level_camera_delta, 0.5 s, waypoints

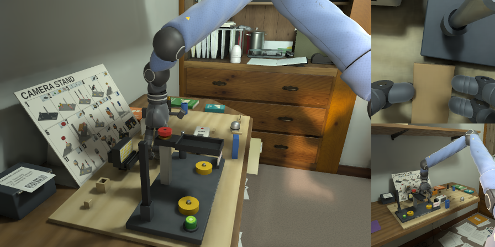R -85 433 777, -1 100 -1, -18 -1 -98, 43, tips 0 -35 159, 15 32 160, -15 31 161. Base. Camera 461, 0 39 92, 100 0 0

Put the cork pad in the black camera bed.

R499499499500500500486t500503498i500498499m500496499 B500500500
